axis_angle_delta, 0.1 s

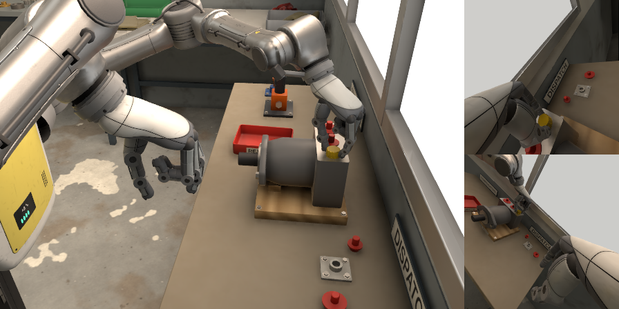R 435 -200 263, 0 0 -100, 100 9 0, 27, tips 14 21 134, 17 81 135, 7 47 80, -11 43 72. L 742 49 162, 0 0 -100, -72 69 0, 10, tips 16 -32 134, 16 -69 135, 7 -48 68, -11 -47 60. Base. Camera 506 -654 595, 3 85 -53, 100 -4 -1

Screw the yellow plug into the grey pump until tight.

right position: 0.1 0.0 0.0; gripper: 2.7; thumb: 0.0 0.0 0.0; index: 0.0 0.0 0.0; middle: 0.0 0.0 0.0; ring: 0.0 0.0 0.0
left position: 0.0 -0.1 0.0; rotation: 0.00 0.01 -1.00 15.5; gripper: 0.0; thumb: 0.3 -3.2 -1.3; index: 0.6 3.4 -1.5; middle: 0.0 0.0 0.0; ring: 0.0 0.0 0.0
base: 0.0 0.0 0.0
